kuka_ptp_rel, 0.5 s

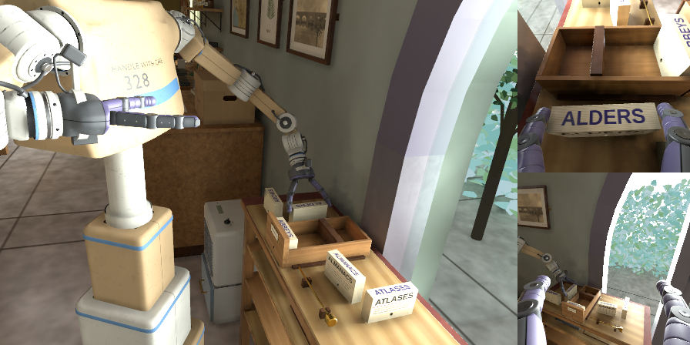R joints -34 43 66 142 -53 34 165, 290 -297 521, 62 78 -7, 78 -62 2, 126, tips 0 -74 146, 0 74 147. L joints 43 41 -74 49 -30 24 125, 476 306 83, 40 -58 -71, -83 -56 0, 126, tips 0 74 146, 0 -74 147. Torso joints 742. Base. Camera 556 -798 667, -21 89 -40, 97 25 5

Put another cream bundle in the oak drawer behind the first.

L: PTP_REL {A1 0.06, A2 -0.51, A3 -0.12, A4 -0.64, A5 0.08, A6 0.10, A7 -0.10}
L: GRIP(114.2)
L: SET_thumb({thumb_x 0.0, thumb_y -7.9, thumb_z 1.0})
L: SET_index({index_x 0.0, index_y 9.5, index_z 1.5})
